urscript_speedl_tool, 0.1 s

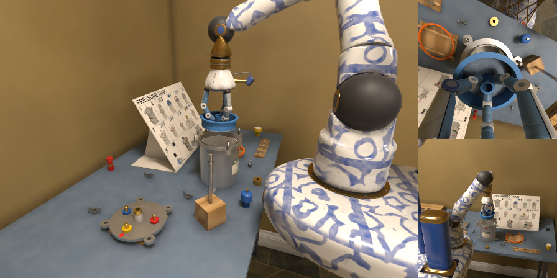R 33 224 722, -1 100 0, -48 0 -88, 20, tips 0 -18 146, 15 9 146, -16 9 146. Base. Camera 453, 0 38 93, 100 0 0

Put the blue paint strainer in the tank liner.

speedl(in_tool([0.001, 0.000, 0.004, 0.00, 0.00, 0.00]), a=5)
rq_move(247)
set_thumb([0.000, 0.000, 0.000])
set_index([0.000, 0.000, 0.000])
set_middle([0.000, 0.000, 0.000])
set_base([0.000, 0.000, 0.00])
